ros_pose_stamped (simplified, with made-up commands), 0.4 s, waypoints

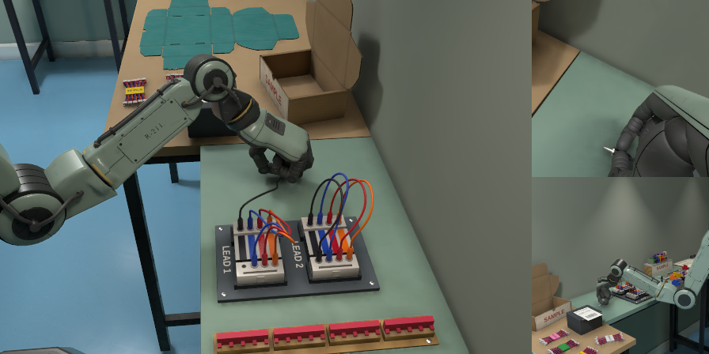R 625 236 5, 2 10 -99, 97 -22 0, 0, tips 22 44 128, 25 65 131, 8 52 79, -13 50 70. Base. Camera 516 -525 633, 8 77 -64, 100 -9 1
pose: {position: {x: 0.6245, y: 0.2363, z: 0.0047}, orientation: {x: -0.781, y: -0.622, z: -0.040, w: 0.033}}
gripper: {position: 0.0000}
thumb: {thumb_x: 0.0224, thumb_y: 0.0441, thumb_z: 0.1284}
index: {index_x: 0.0248, index_y: 0.0653, index_z: 0.1306}
middle: {middle_x: 0.0084, middle_y: 0.0521, middle_z: 0.0786}
ring: {ring_x: -0.0133, ring_y: 0.0496, ring_z: 0.0703}
base: {forward: 0.0000, left: 0.0000, turn_left: 0.000}

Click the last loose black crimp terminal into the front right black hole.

pose: {position: {x: 0.6246, y: 0.2364, z: 0.0105}, orientation: {x: -0.781, y: -0.622, z: -0.040, w: 0.033}}
gripper: {position: 0.0001}
thumb: {thumb_x: 0.0225, thumb_y: 0.0485, thumb_z: 0.1264}
index: {index_x: 0.0256, index_y: 0.0604, index_z: 0.1278}
middle: {middle_x: 0.0084, middle_y: 0.0542, middle_z: 0.0762}
ring: {ring_x: -0.0133, ring_y: 0.0508, ring_z: 0.0672}
base: {forward: -0.0002, left: 0.0000, turn_left: 0.000}
